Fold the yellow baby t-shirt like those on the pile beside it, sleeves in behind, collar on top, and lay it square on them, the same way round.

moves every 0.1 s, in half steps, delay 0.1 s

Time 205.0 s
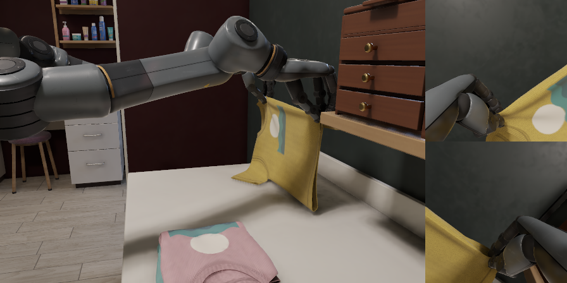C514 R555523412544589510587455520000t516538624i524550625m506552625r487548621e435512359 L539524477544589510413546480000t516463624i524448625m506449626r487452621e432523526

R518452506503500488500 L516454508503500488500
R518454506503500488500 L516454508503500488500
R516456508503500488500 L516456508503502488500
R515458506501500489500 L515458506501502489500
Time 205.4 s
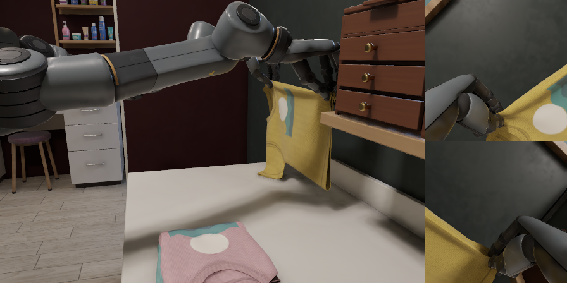C514 R559512414554583512581445519000t516538624i524550625m506552625r487548621e436508363 L543512478554583512419555482000t516463624i524448625m506449626r487452621e434519526

R515462503503500490500 L515462506503500490500
R512466503503500490500 L514466504503500490500
R512470503501500492500 L512470503501500492500
R511472501502502493500 L510474503502500493500
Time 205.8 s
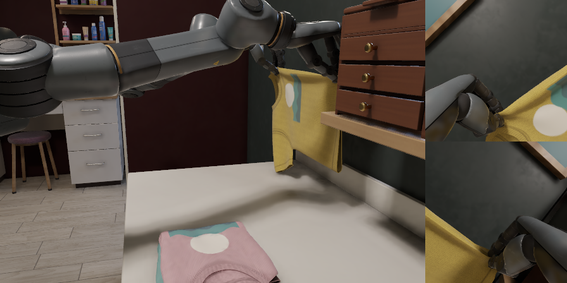C514 R562505414559580513578440518000t515538624i524550625m506552626r487548621e436506365 L546505479559580513422560483000t516463624i524448625m506449626r487452621e435518525

R510474503502500493500 L508476504502500493500e506488498
R507480502501500494500 L508478504501500494500e503490500
R507482502501500494500 L507480502e504488499
R506490501 L504490502500500497500
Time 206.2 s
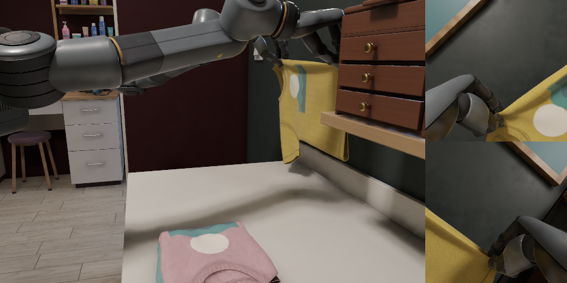C514 R564499415562577514575436517000t515538624i524550625m506552626r487548621e437503368 L548500480562577514425564483000t516463624i524448625m506449626r487452621e436516524

R502496499 L500496500
L500500500
hold
hold
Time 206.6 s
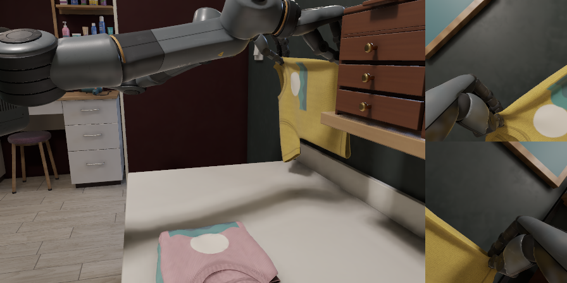C514 R565498415563576514574436517000t515538624i524550625m506552626r487548621e437502369 L549499480563576514425564483000t516463624i524448625m506449626r487452621e436515524

hold
hold
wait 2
R493504498 L490504497
R485508497 L483508495
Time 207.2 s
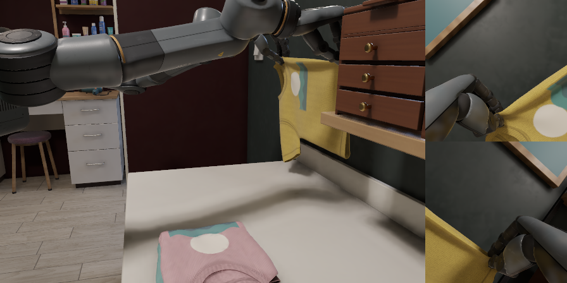C514 R564499415563576514574435517000t515538624i524550625m506552626r487548621e437503368 L548499480563577514425564483000t516463624i524448625m506449626r487452621e436515525

R481510495 L482508497
R481508495 L482508497
R481510495 L482510497
R479512496e496514473 L481512495
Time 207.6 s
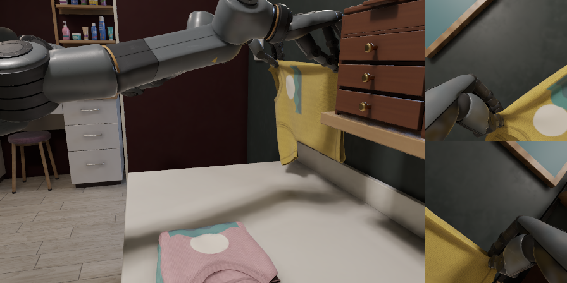C514 R561501414563576514574435517000t515538624i524550625m506552626r487548621e436507363 L545501479563576514426565483000t516463624i524448625m506449626r487452621e435517526

R481512495 L479514496
R479514493 L481512495
R478516495 L481516495
R478518495 L478518495
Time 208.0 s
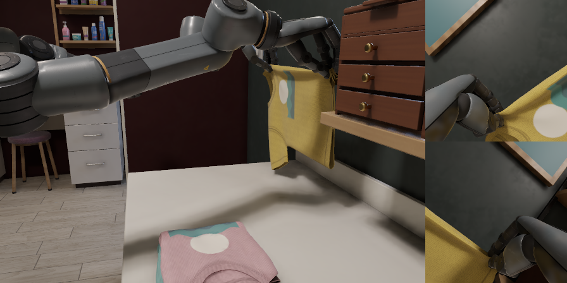C514 R556504413563576514574435517000t515538624i524550625m506552626r487548621e434512356 L540505478563576514426565483000t516463624i524448625m506449626r487452621e432519528

R478518495 L475520494501500502500
R476520496500500503500 L475520494500500503500
R475522494 L477522493
R474524493500500503500 L475524494500500503500
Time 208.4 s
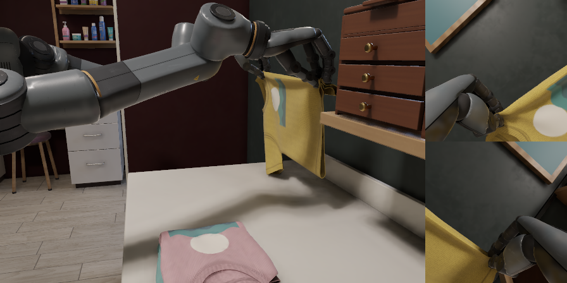C514 R551508412562577514575436517000t515538624i524550625m506552626r487548621e432515353 L535509477562577514425564483000t516463624i524448625m506449626r487452621e430521530

R474526493500500503500 L473528496
R472530494500500503500 L472528494500500503500e486506511
R472530494500500503500 L471530492498500504500e486504511
R469530494498500504500 L471530492499500506500
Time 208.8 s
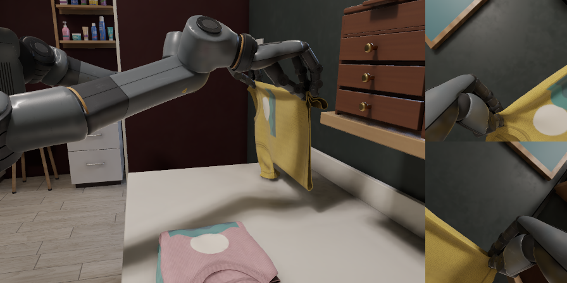C514 R545515411561578514576438517000t515538624i524550625m506552626r487548621e429521348 L530515476561578514424562483000t516463624i524448625m506449626r487452621e427523532

R468532492498500504500 L468532492
R468532492500500503500 L468532492500500503500
R467534493501500504500e480518475 L467534493498500504500
R467534493499500506500 L465534492499500506500
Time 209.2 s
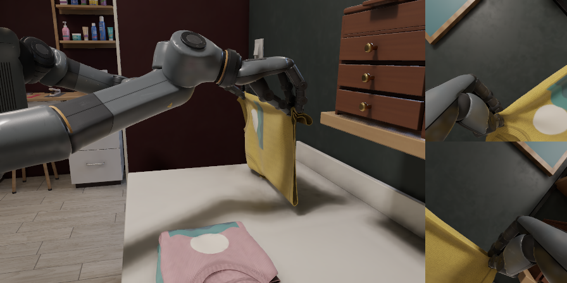C514 R538522409559580513578440518000t515538624i524550625m506552626r487548621e425526344 L522522474559580513422560482000t516463624i524448625m506449626r487452621e423525534

R465536492498500504500 L465536492
R467536491498500504500 L465536492499500506500
R465536492499500506500 L465538492
R465536492499500506500 L465538492499500506500
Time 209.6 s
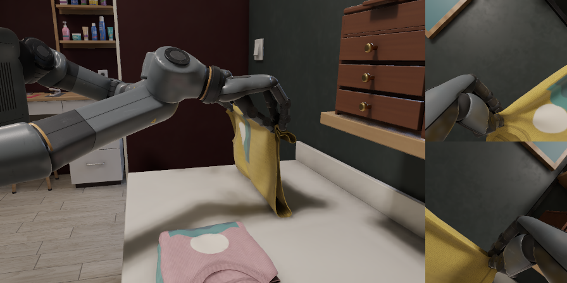C514 R531530407556582513580442518000t515538624i524550625m506552626r487548621e420530339 L515530472556582513420557482000t516463624i524448625m506449626r487452621e419529536

R464538490499500506500 L465538492499500506500e482508507
R465536492499500506500 L465536492499500506500e483506508
R465538492498500507500 L465536492499500506500e484510505
R464538493 L465538492498500507500e483512504
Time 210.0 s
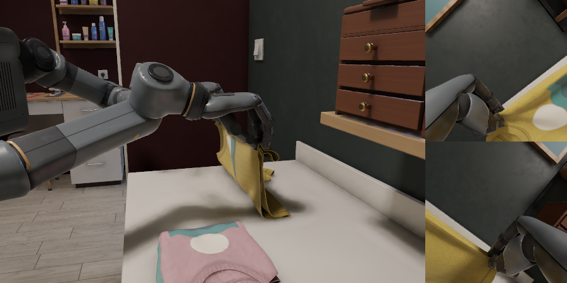C514 R523538405553584512582446518000t515538624i524550625m506552626r487548621e414535335 L507539471553584512418554482000t516463624i524448625m506449626r487452621e415531537

R467536493499498506500 L465538492498500507500e483512504
R467538493498500507500 L467536493499500506500e484512502
R468536492498500507500 L468534492499500506500e484512502
R469534494498500507500 L468536492498500507500e486510501
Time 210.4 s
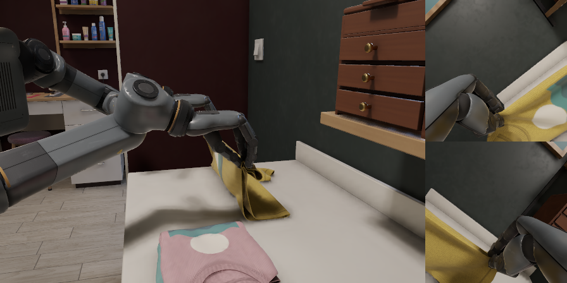C514 R515547404549586511584450519000t515538624i524550625m506552626r487548621e409538331 L499547469549587511416550481000t516463624i524448625m506449626r487452621e411534538

R471532492498500507500 L471534492498500507500
R471532492499500506500 L471534492499500506500
R472530494499500506500 L472530494499500506500
R472530494498500507500 L472528494498500507500
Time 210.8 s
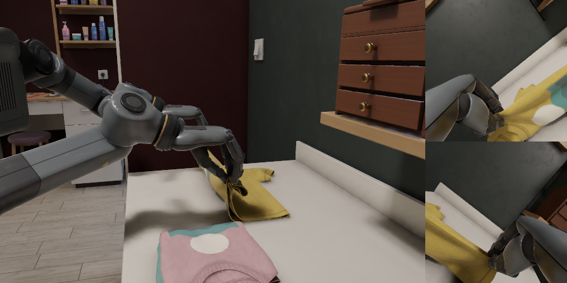C514 R508554402545589510586454520000t515538624i524550625m506552626r487548621e404541329 L493555467545589510414546480000t516463624i524448625m506449626r487452621e408536538

R472526494498500507500 L474526493498500507500
R472526494499500506500 L475526494499500506500
R475522494499500506500 L475522494501500504500
R478520495e486498488 L475520494499500506500
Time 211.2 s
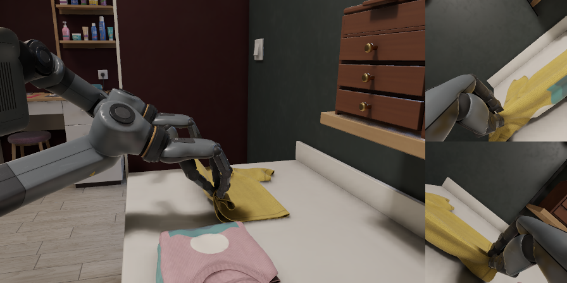C514 R502561401541591509589458520000t515538624i524550625m506552626r487548621e399543326 L486561466541591510411542480000t516463624i524448625m506449626r487452621e404539538

R478518495498500504500 L478518495
R478516495499500506500 L478516495498500504500
R478516495499500506500 L478516495498500504500
R481514495 L479514496498500504500
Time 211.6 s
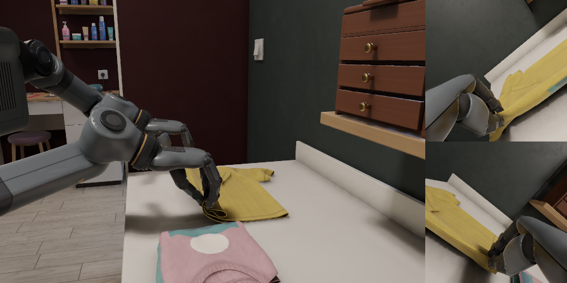C514 R497564400538592509590461520000t515538624i524550625m506552625r487548621e396543324 L482565465538592508410539479000t516463624i524448625m506449626r487452621e402540538

R481512495500500503500 L481512495501500504500e497500502
R481512495498500504500 L481512495501500504500e498500501
R482510497498500504500 L482512497500500503500e494502502
R482510497 L482512497498500504500
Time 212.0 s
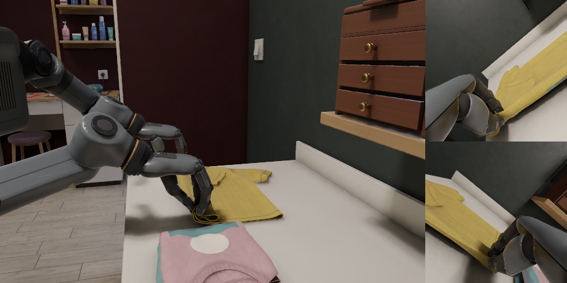C514 R492567398535593508591464521000t515538624i524550625m506552625r487548621e393543322 L477568464535593508409536479000t516463624i524448625m506449626r487452621e400541538

R482510497500500503500 L483510495
R485510497498500504500 L485508497500500503500i498525487
R490506497500500503500 L490506497
L497502500
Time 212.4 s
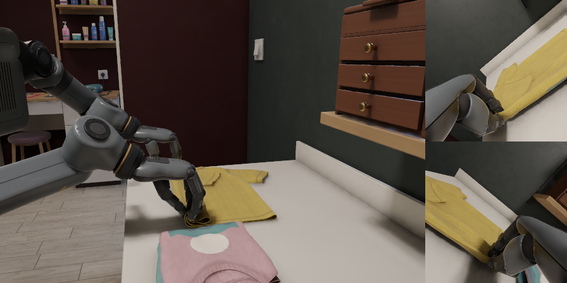C514 R489569398534594507592466521000t515538624i524550625m506552626r487548621e391544322 L474570463534594508409535479000t516463624i524448625m506449626r487452621e399541538

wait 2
Ri498475487m500486492 Lt507459478m500516491
Rt505529486i499485493m500494495r499506501 Lt505471486i499514493m500507494r499494501
Rt502503497i501506499m500511499r499514501 Lt502497497i501494499m500490498r499485501
Rt501484500i502521500m500522501r498523500 Lt501516500i502480500m500482499r498475502
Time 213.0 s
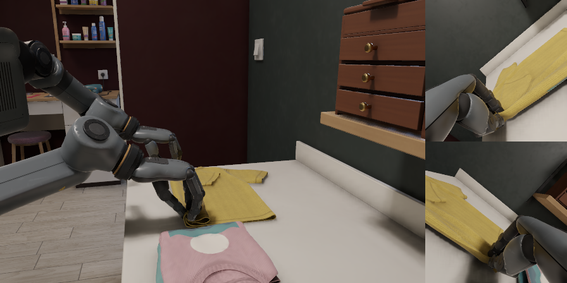C514 R489569398533594508592466521000t515538623i524551625m506553625r487551621e391544321 L474570463534594508408534479000t516462623i524447625m506447626r487449621e399542538

Rt502479500i502521500m500519499r498517500 Lt501520501i502478500m500485499r498482500
Rt501480501i502519499m500513499r499509499 Lt501520501i502483500m500485500r499491499
Rt500492500i501507499m500504499r499506499 Lt500508500i501494500m500492500r500496499
Ri500502500 Lt500502500m500496500
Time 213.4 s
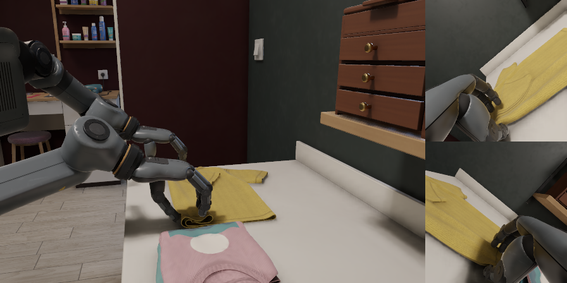C514 R489569398533594508592466521038t517520623i526574624m506574624r485570621e391544321 L474570463534594508408534479037t517481623i526425625m506428624r485429621e399542538

Rr500503500 Lt500499500i500501500
Rm500499500 Lr500499500
hold
Rt500501500
hold
R500500500500500503500 L500500500498500501500
R500498500 L500498500498500504500
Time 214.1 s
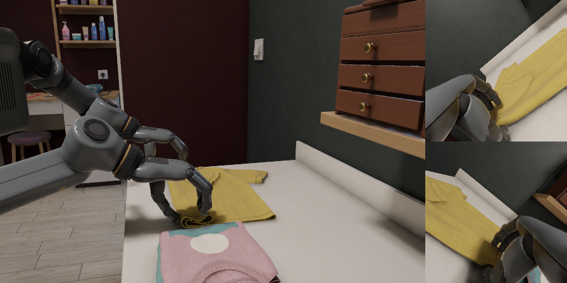C514 R489569398533594508592466521038t517520623i526574625m506574624r485574621e391544321 L474570463533594508408534479038t517480623i526426625m506426624r485426621e399542538

R500496500498500504500 L500498500499500506500
R500496500498500504500 L500496500
R501496502499500506500 L500496500498500504500
R500496500499500506500 L500494500499500506500
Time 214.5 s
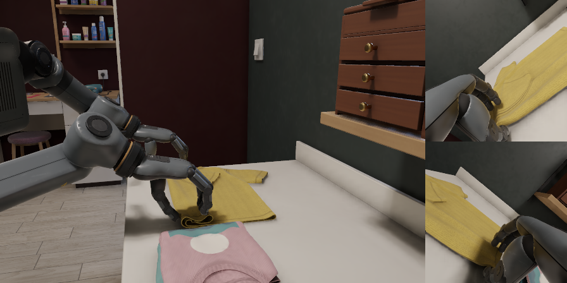C514 R489569398530595507593469521037t517520623i526574625m506574624r485574621e393542321 L474569463530595507407531479038t517480623i526426625m506426624r485426621e400541538

R500492500499500506500 L500492500498500507500
R503490500498500507500 L502490499498500507500
R503486500496500511500 L503486500497500510500
R503482500497500512500 L503482500497500512500
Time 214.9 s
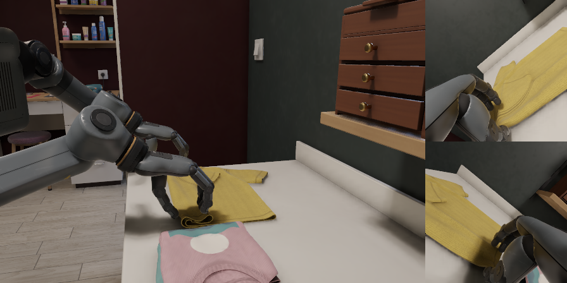C514 R489567398525597506594474521037t517520623i526574625m506574624r485574621e396540321 L474568463525597506406526479038t517480623i526426625m506426624r485426621e401541538

R503474500497500512500 L504476502498500514500
R504468502497500512500 L504470502497500512500
R506462501497500515500 L504462502496500514500
R506458501497500515500 L506456501497500512500e529492492
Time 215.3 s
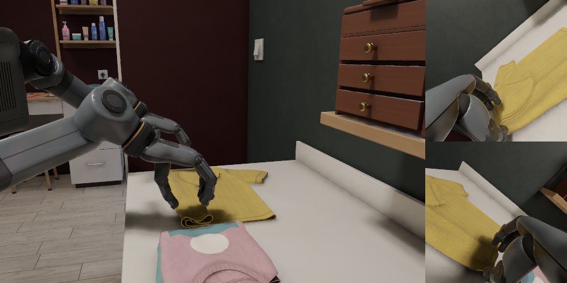C514 R490562398517599504596483522037t517520623i526574625m506574624r485574621e400537322 L474563463516599504404517478038t517480623i526426625m506426624r485426621e404541537

R505460503497498510500e531468503 L506458501499500511500e529490492
R507462502499500508500 L506462501497500510500
R504470499498500507500 L506470501498500507500
R503478500499500506500 L504480502499500506500
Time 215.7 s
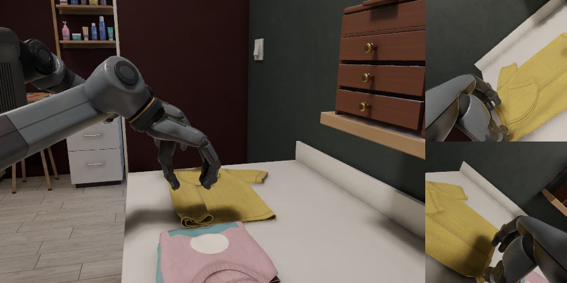C514 R491554398508600502597492522037t517520623i526574625m506574624r485574621e407530323 L475554463507600501403508478038t517480623i526426625m506426624r485426621e409539535

R501490502500500503500 L501490502
L500496500
hold
hold
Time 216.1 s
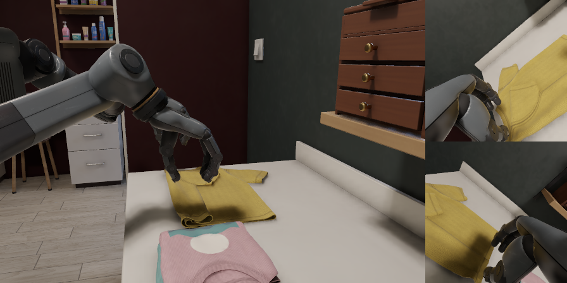C514 R491551398505600501597495522037t517520623i526574625m506574624r485574621e409529323 L475551463505600501403505478038t517480623i526426625m506426624r485426621e411539534

R508500501t500502500i500497500m500498500r500497500 L516500500t500498500i500503500m500502500r500503500
R520500502498500501500t500504500i500495500m500496500r500495500 L528500500t500496500i500502500m500501500
R525500503500500503500m500496500 L537500501498498501500t501484497i499509498m500505499r500503500
R527502504t500504500i500496500m500496500r500497500 L541502500500498503500t500498500i500502500m500503500
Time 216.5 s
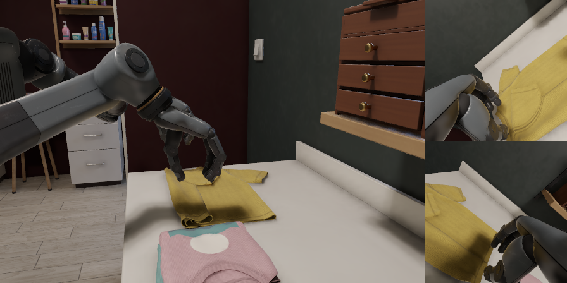C514 R494551399504600501597495522032t517522623i526571625m506571624r485571621e410528324 L479551463505600501403505478033t517477623i526428625m506427624r485429621e412539533

R529500505498500501500t500502500i500498500m500499500r500498500 L544502501500500503500t500491498i500506499m500504499
R531500503498500501500t501512497i499493498m500497499 L548500500t499506502i500498501m500500501
R535502505500500503500t500501500i500499500m500500501 L556500499498500501500
R538504506t501508498i500495499m500497499 L560502501
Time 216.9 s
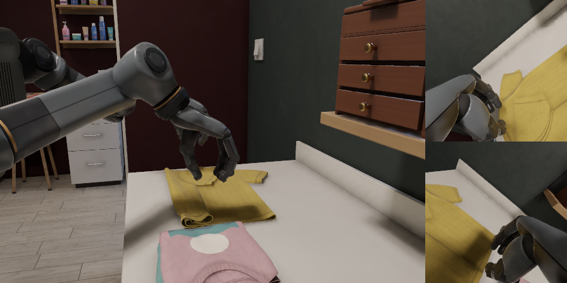C514 R500551399503600500597497522020t517530622i525565624m506568624r486568621e414527328 L490552463502600501403503478025t517472623i525432624m506430624r485430621e417538530

R541506506t499495502i500503501m500501501 L564504500498500501500
R542506508500500503500m500500501 L566506499t500501500
R543506506m500501501 L566506499500500500500e531486481
R542508505t500498500 L563506499498500501500
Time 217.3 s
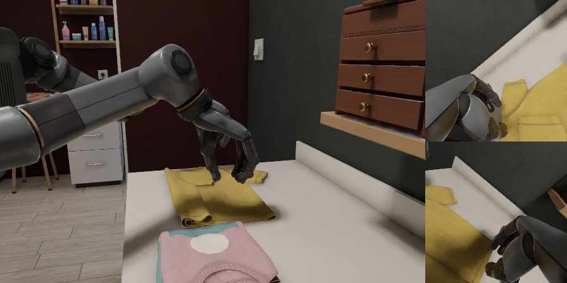C514 R509552401500600500597500523024t517527624i525567624m506568625r486568621e419526334 L504553463501600500402501478030t517476624i526431625m506430625r485430621e424537525

R539508504 L560506498
R539510504500500500500 L557508498500500500500
R537514504 L552514497
R532520505 L547520498
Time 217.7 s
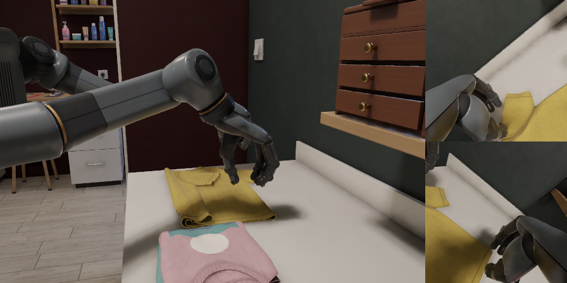C514 R518555402500600500597500523025t517526623i525568625m506568625r486568621e424524340 L517554462499600500402499478030t516477624i526430625m506430625r485430621e430535520

R527524504 L540526499
R522528503 L533530497
R520530502 L527532496
R517530502 L524530498
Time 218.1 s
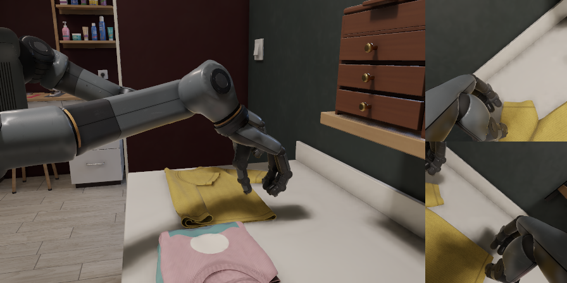C514 R524560403500600500597500523026t517526623i525568625m506568625r486568621e426524345 L526560461500600500402500478030t516477624i526430625m506430625r485430621e434535515

R514526502 L520528499
R511522501 L516524498
R506512501 L509514498
R502504499 L503504500
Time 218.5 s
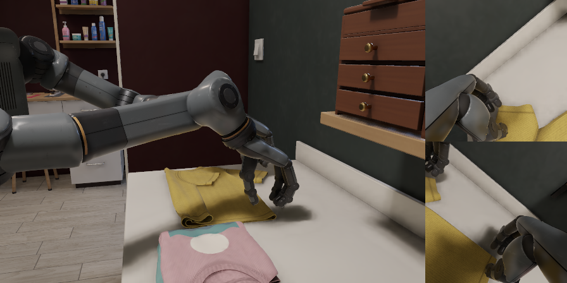C514 R527566403500600500597500523026t517526623i525568625m506568625r486568621e427526348 L530566461500600500402500478030t516477624i526430625m506430625r485430621e435536512

hold
hold
R498504501 L500502500
R498506501 L500506500
R498510501 L497510500
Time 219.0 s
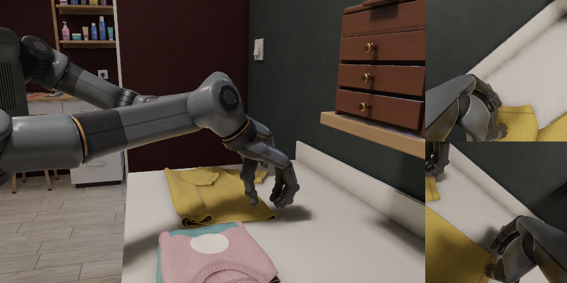C514 R527566403500600500597500523026t517526623i525568625m506568625r486568621e427526349 L530567461500600500402500478030t516477624i526430625m506430625r485430621e435536512

R500512500 L497512500500500497500
R498514501 L497514500
R498516501 L497516500
R498516501 L497514500
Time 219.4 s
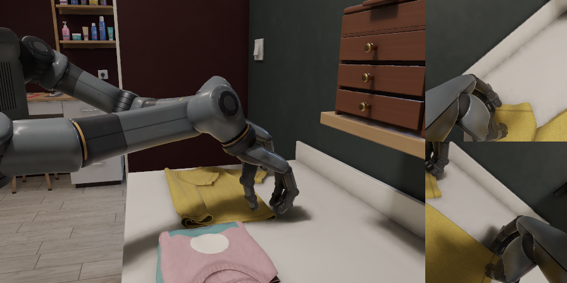C514 R527569403500600500597500523026t517526623i525568625m506568625r486568621e426528349 L530570461501600500402501478030t516477624i526430625m506430625r485430621e434537512

R498512501 L499512498
R498510501 L499510498502500499500
R500508500 L497508500
L497506500
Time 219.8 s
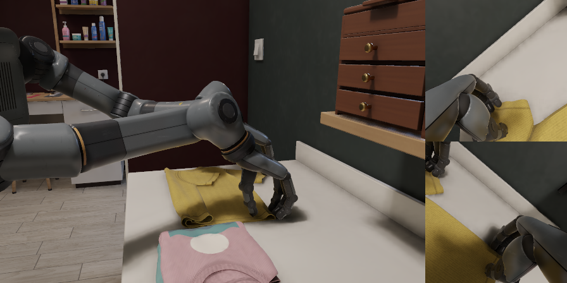C514 R527572404500600500597500523025t517526623i525568625m506568625r486568621e426528349 L530572461502600501402502478030t516476624i526430625m506430625r485430621e433538512

Li500499500e499496506
hold
hold
hold
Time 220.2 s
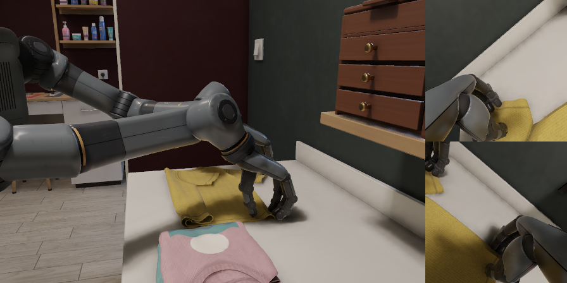C514 R527572403500600500597500523025t517526623i525568625m506568625r486568621e426528349 L529572461502600501402502478029t516476624i526430625m506430625r485430621e433537513

Rt500500501i500499500m500498500r500499500 Lt501500500i500501500m500502500r500502500
Rt500504500i500495500m500494499r500495500 Lt500495500i500505500m500506500r500505500
Rt500505500m500494500 Lr500505500
Rt500506500i500495500m500495500r500495500 Li500505500m500506500r500505500
Rt500505500i500495500m500495500r500495500 L501506502t500495500i500505500m500506500r500506500
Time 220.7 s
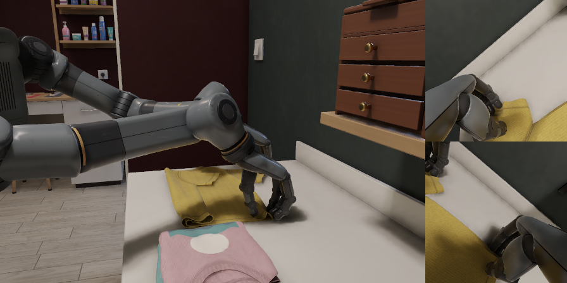C514 R527572404500600500597500523017t517529624i525563625m506562625r486564621e426528349 L529572461502600501402502478021t516472624i525434625m506435625r486434621e433537513

Rt500505500i500495500m500495500r500495500 Li500505500m500506500r500506500
Rt500505500i500495500m500495500r500495500 Lt501495500i500505500m500506500r501506500
Rt500505500i499495500m500495500r500495500 Lt501495500i500505500m500506500r501506500
Rt500506500i499495500m500494500r500495500 Lt500494500i500505500m500506500r501506500
